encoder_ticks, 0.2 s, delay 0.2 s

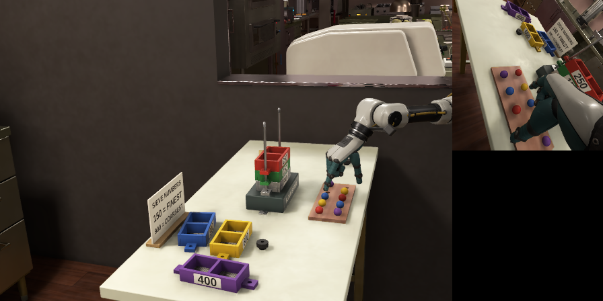R joints -15 37 114 35 -57 0, 383 -344 823, 1 0 -100, 97 24 1, 68, tips 15 -10 124, 15 103 124, 6 44 74, -10 40 66, -22 39 60. Torso joints 394. Base. Camera 880 961 1375, -12 -94 -31, -99 14 -5
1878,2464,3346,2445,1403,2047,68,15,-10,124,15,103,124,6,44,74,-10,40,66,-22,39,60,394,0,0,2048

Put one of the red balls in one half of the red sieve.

1887,2428,3305,2437,1421,2006,37,16,12,125,15,79,126,6,44,75,-10,40,66,-21,39,60,394,0,0,2048
